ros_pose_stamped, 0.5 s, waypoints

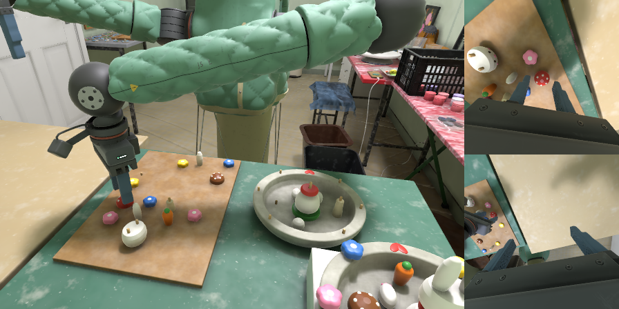R 755 -302 296, 0 0 -100, 0 -100 0, 110. L 794 -53 45, 0 0 -100, -63 -78 0, 45. Camera 1185 274 406, -83 -21 -51, -25 97 1
right_pose: {position: {x: 0.7545, y: -0.3024, z: 0.2958}, orientation: {x: 1.000, y: 0.000, z: -0.001, w: 0.000}}
right_gripper: {position: 0.1100}
left_pose: {position: {x: 0.7935, y: -0.0532, z: 0.0455}, orientation: {x: 0.943, y: -0.332, z: 0.000, w: 0.001}}
left_gripper: {position: 0.0455}

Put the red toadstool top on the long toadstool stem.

right_pose: {position: {x: 0.7546, y: -0.3024, z: 0.2957}, orientation: {x: 1.000, y: 0.000, z: -0.001, w: 0.001}}
left_pose: {position: {x: 0.7936, y: -0.0542, z: 0.0217}, orientation: {x: 0.944, y: -0.331, z: -0.001, w: 0.001}}
